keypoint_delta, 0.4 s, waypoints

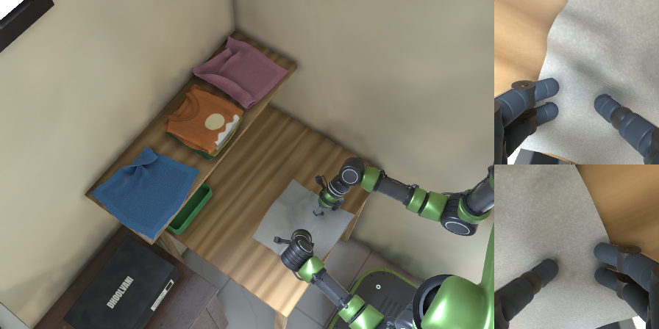R 215 1675 639, 0 100 0, 82 0 57, 30, tips 0 -24 146, 12 23 147, -12 23 146. L 108 1675 479, 0 100 0, 27 0 96, 30, tips 0 24 146, 12 -23 147, -12 -23 146. Base. Camera 2493, -4 90 44, 100 4 0

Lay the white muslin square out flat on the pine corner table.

R472500520497500498504500503t500500500i500500500m500500500 L475501518501499505499499496t500500499i500500500m500500500 B500500500
